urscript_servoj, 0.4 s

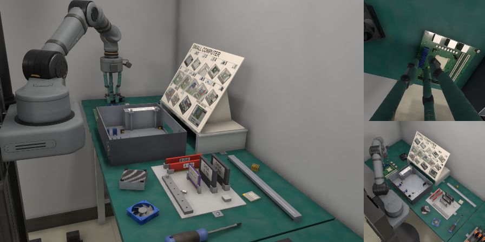R joints -87 32 50 71 -19 69 157, 334 533 67, 0 0 -100, 86 -51 0, 30. Torso joints 718. Base. Camera 102 -867 491, 37 86 -35, 93 -37 5
servoj([-1.5134, 0.5582, 0.8705, 1.2476, -0.3276, 1.2013, 2.7343])
rq_move(196)
set_torso([0.718])
set_base([0.000, 0.000, 0.0000])

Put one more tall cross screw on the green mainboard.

servoj([-1.5282, 0.5796, 0.9230, 1.2662, -0.2999, 1.1149, 2.7645])
